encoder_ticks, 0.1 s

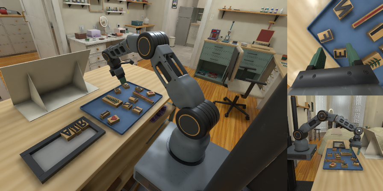R joints 12 46 71 -22 69 -65, 587 -184 933, -14 -33 -93, -88 46 -3, 58. Torso joints 473. Base. Camera 29 413 1351, 45 -71 -55, -81 -58 8
2189,2573,2851,1793,2832,1307,58,473,0,0,2048

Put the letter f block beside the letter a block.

2226,2623,2792,1752,2816,1207,58,473,0,0,2048
